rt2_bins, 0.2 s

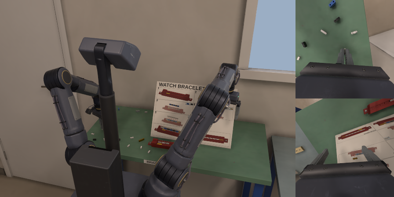R 441 -378 181, 0 0 -100, 26 97 0, 110. L 398 263 28, 0 0 -100, 42 91 0, 5. Base. Camera -766 -379 887, 84 27 -47, 29 -96 -3

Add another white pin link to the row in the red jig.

0 128 128 128 128 128 128 0 126 114 148 128 128 111 255 128 128 128
